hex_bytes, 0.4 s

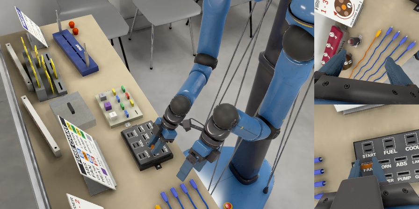R 1 1142 855, -44 87 -22, -44 0 90, 28. L 118 961 628, -41 87 -28, 58 49 65, 94. Base. Camera 1216, 1 72 69, 100 -1 0

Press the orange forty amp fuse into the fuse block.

7E17F384D800800800CF7800800800800800800000800800800
